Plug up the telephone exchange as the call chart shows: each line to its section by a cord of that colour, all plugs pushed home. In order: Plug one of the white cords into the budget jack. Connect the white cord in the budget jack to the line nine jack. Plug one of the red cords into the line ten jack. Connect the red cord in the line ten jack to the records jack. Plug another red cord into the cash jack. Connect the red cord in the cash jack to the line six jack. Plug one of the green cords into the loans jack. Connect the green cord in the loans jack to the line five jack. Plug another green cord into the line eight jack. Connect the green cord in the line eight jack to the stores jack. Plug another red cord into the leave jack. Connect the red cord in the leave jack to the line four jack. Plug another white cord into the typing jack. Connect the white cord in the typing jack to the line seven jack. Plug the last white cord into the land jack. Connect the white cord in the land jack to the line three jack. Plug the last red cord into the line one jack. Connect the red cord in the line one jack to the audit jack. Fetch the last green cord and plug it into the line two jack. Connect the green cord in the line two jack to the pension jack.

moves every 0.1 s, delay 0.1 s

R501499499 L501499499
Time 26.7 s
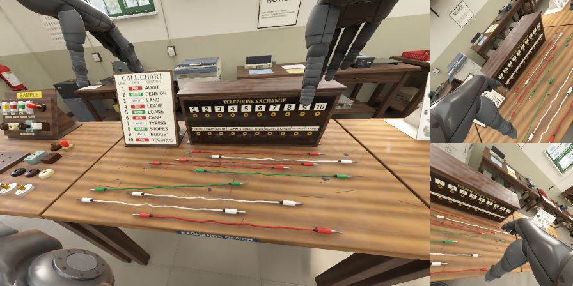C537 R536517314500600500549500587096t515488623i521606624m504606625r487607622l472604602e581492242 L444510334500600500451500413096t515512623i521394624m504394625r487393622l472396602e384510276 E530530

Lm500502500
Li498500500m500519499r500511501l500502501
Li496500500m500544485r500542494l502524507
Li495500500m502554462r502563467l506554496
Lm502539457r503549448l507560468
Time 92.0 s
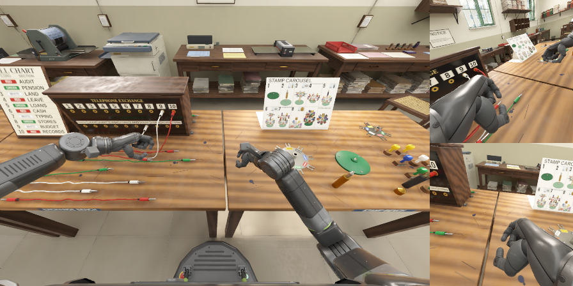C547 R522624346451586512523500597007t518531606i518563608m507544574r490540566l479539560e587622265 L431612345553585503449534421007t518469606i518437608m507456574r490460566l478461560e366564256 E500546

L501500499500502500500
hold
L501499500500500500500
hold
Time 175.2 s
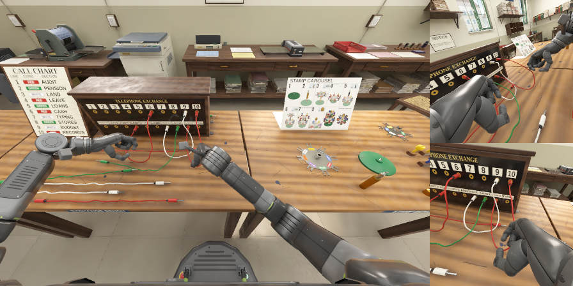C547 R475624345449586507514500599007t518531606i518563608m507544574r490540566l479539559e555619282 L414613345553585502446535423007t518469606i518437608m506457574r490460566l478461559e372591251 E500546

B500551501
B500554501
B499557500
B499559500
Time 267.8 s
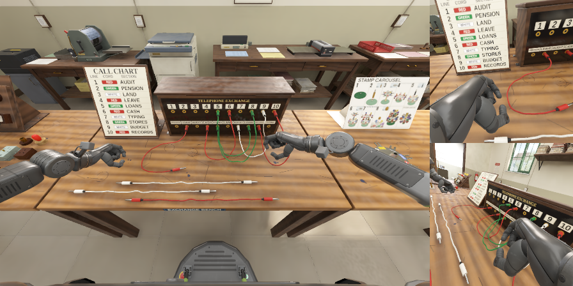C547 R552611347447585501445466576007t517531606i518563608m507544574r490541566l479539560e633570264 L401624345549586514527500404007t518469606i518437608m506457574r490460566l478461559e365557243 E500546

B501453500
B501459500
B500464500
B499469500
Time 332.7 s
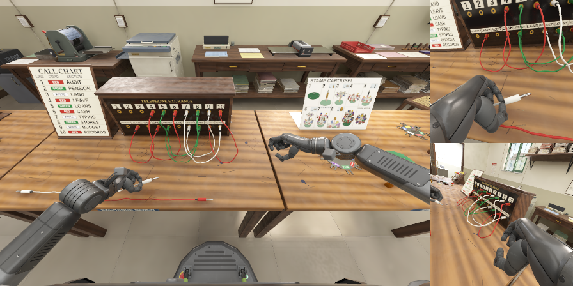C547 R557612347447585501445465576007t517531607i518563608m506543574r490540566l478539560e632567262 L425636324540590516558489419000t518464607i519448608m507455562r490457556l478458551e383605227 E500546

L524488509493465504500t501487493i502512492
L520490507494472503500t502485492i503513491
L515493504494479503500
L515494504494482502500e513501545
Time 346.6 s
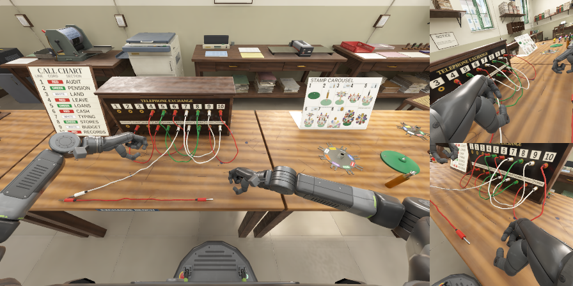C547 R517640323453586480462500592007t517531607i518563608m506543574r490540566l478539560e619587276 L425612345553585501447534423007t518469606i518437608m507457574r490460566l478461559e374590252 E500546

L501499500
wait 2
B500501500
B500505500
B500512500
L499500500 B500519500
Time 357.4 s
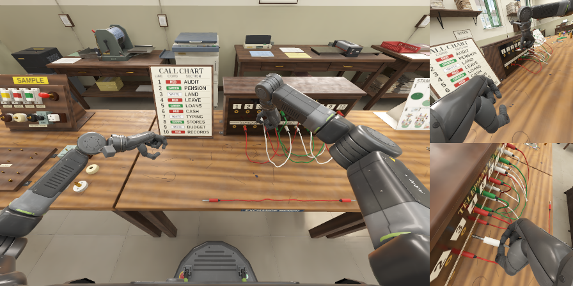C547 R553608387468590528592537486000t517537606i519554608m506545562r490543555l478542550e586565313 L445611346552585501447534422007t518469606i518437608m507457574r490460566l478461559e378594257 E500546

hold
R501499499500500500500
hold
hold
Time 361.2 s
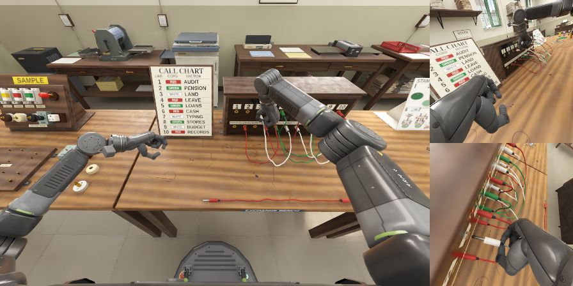C547 R553608389468592522591537481000t516537605i519554608m506545562r490543555l478542550e582563314 L445611346552585501447534422007t518469606i518437608m507457574r490460566l478461559e378594257 E500546

R499498505504500499500
R500499507
R500499507
R501499505
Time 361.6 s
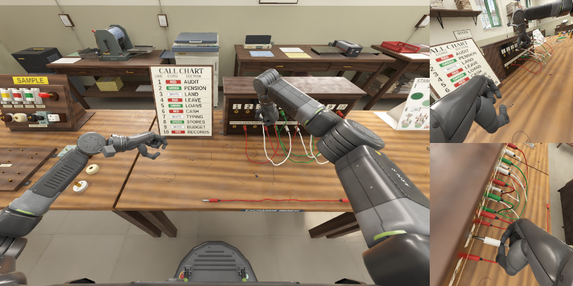C547 R553608392468591525591537482000t516537605i519554608m506545562r490543555l478542550e580563315 L445611346552585501447534422007t518469606i518437608m507457574r490460566l478461559e378594257 E500546

hold
hold
hold
hold
hold
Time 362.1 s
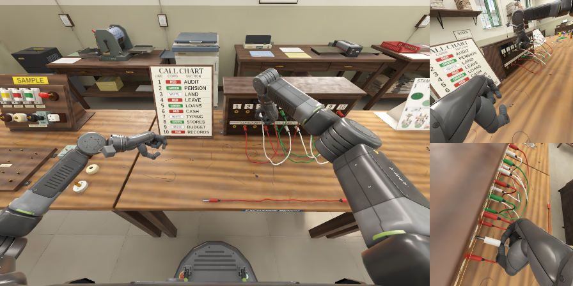C547 R553608393468591526591537482000t516537605i519554608m506545562r490543555l478542550e579563315 L445611346552585501447534422007t518469606i518437608m507457574r490460566l478461559e378594257 E500546

hold
R501499501
R502499503501500501500
R501498506
R501498507
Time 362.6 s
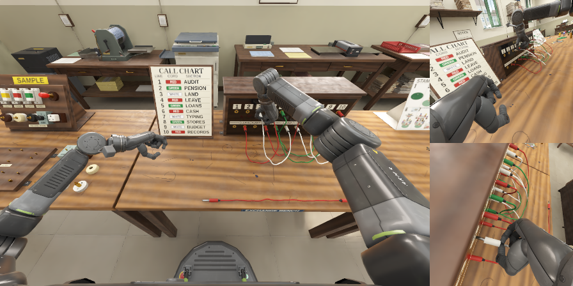C547 R553608394468591526591537482000t516537605i519554608m506545562r490543555l478542550e579563316 L445611346552585501447534422007t518469606i518437608m507457574r490460566l478461559e378594257 E500546

R500498510t503507497i502492495
R500498513t503508496i502490494
R499498513t503509495i502489493
R499497513t504510495i502488492
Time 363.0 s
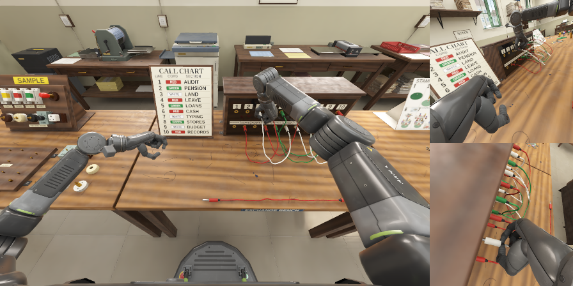C547 R553608397468591525591537481000t515538605i520554609m506545562r490543555l478542550e574561318 L445611346552585501447534423007t518469606i518437608m507457574r490460566l478461559e378594258 E500546

R500497515t504511495i501487492
R500497516t505512494i503486491 L501500503500500500500
hold
hold
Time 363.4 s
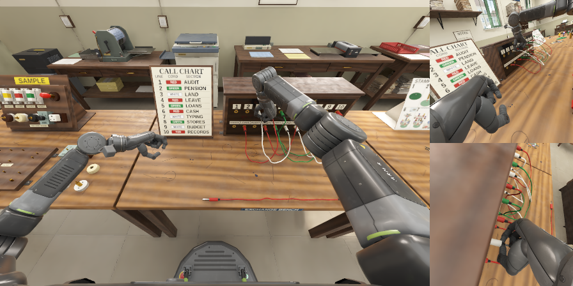C546 R553608401468591526591537481000t514539605i519555609m506545562r490543555l478542550e570560319 L445611346552585502447534423007t518469606i518437608m507457574r490460566l478461559e378594258 E500546

hold
hold
R501498504
R501500500m500500501
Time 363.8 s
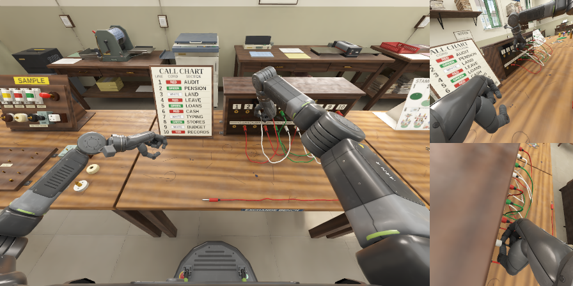C546 R553608401468591526591537481000t514540605i519555609m506545562r490543555l478542550e571560319 L445611346552585502447534423007t518469606i518437608m507457574r490460566l478461559e378594258 E500546

R501500499t504507497i502491494m500499503r500499502l500499501e507498499
R501499499t503498500i500500497m500499506r500498506l501497504
R501498498t502493502i499507499m500499511r500498509l501497509
R502497497t503492502i499508500r500498507
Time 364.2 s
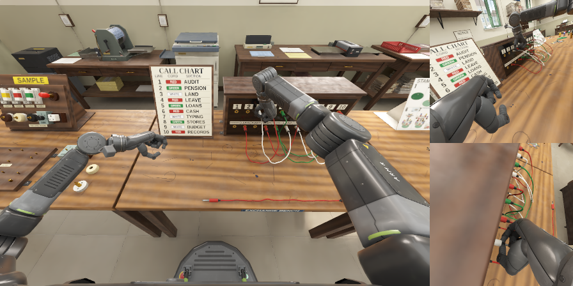C547 R553608399468591527591537482000t515538605i519556608m506544567r490542559l478540553e573560317 L445611346552585501447534423007t518469606i518437608m507457574r490460566l478461559e378594257 E500546

R503492491t502493502i499507500r500499505 L499499498
R504488483500499500500i500502500 L496499498
R505486473500496500500t500499500 L494499498
R504487463500493500500t500501499 L493499499
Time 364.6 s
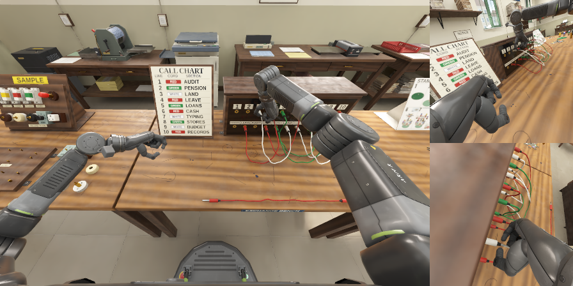C547 R554605394468591526591537483008t518530607i518563607m506544574r490540566l478539560e582561314 L444611345552585501447534423007t518469606i518437608m507457574r490460566l478461559e377593256 E500546

R503485451499490500500 L491499499
R502484442500487500500t500501500e548499475 L489499499
R497488437501482500500e549493471 L488499499
R491496437503478500500e543496470 L487498499
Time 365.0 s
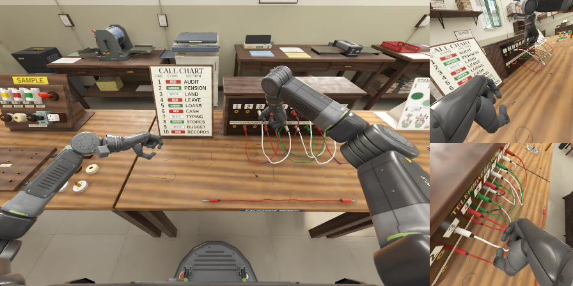C547 R555600374465591522593537498007t518531606i518563608m506544574r490540566l478539560e601561305 L439611346552585501447534423007t518469606i518437608m507457574r490460566l478461559e376592255 E500546

R480509442507471500500e533506472 L484499500
R470520450510466500500e525512475 L483499500
R465528457512464499500 L483500500
R463530461513464500500 L483500500
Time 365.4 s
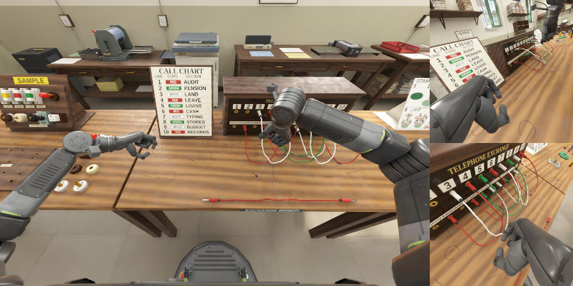C547 R545605351458589516585533541007t518531606i518563608m506544574r490540566l478539560e613565295 L433611346552585501447534423007t518469606i518437608m507457574r490460566l478461559e375591254 E500546

R463531463513464500500 L484500500
R463530463513464500500 L485499500
R463530464513464500500 L487499500
R463531463514464500500 L488499499
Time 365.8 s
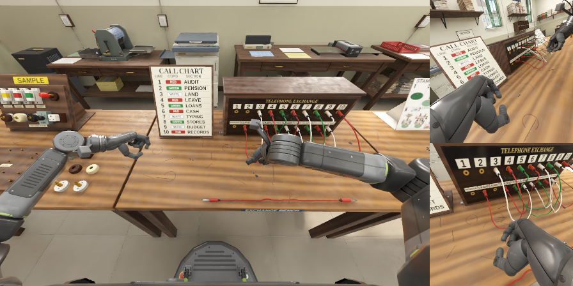C547 R530618336452587509552521583007t518531606i518563608m506544574r490540566l478539560e616574289 L426612346552585502447534423007t518469606i518437608m507457574r490460566l478461559e375590253 E500546

R463533463514465500500 L490499499
R465535461513467500500 L491499500
R473536462509475500500 L493500500
R482537463506484500500 L494500500
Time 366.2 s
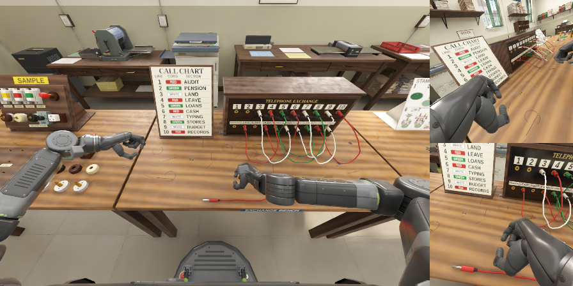C547 R515631319450586501507503600007t518531606i518563608m506544574r490540566l478539560e616584283 L422612346552585502447534423007t518469606i518437608m507457574r490460566l478461559e374590252 E500546

R491530472503493500500e496520489 L496499500
R496520481e497513493 L497498500
R500510492
R501504497
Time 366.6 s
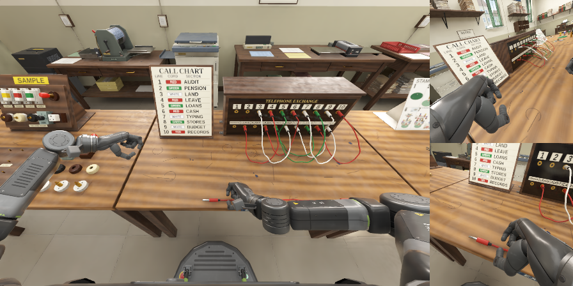C547 R511642309450586499497499600007t518531606i518563608m506544574r490540566l478539560e614590280 L420612346552585501447534423007t518469606i518437608m507457574r490460566l478461559e374590252 E500546

hold
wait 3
R501500501 L502500500
R501500502
hold
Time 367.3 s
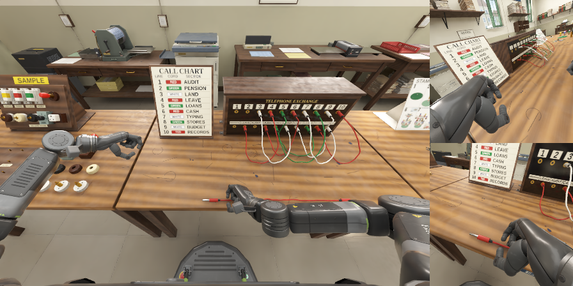C547 R511643309450586499497499600007t518531606i518563608m506544574r490540566l478539560e614590280 L420612346552585501447534423007t518469606i518437608m507457574r490460566l478461559e374590252 E500546

R501499500
hold
hold
R491504504
R482509508500500501500
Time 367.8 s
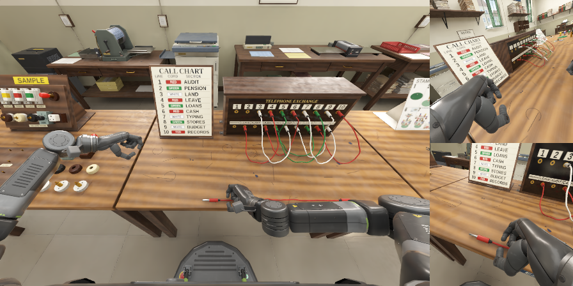C547 R510644309450586499497499600007t518531606i518563608m506544574r490540566l478539560e613591281 L420612346552585501447534423007t518469606i518437608m507457574r490460566l478461559e374590252 E500546

R480513508
R485514506499501501500
R492514503
R498513501e495505501
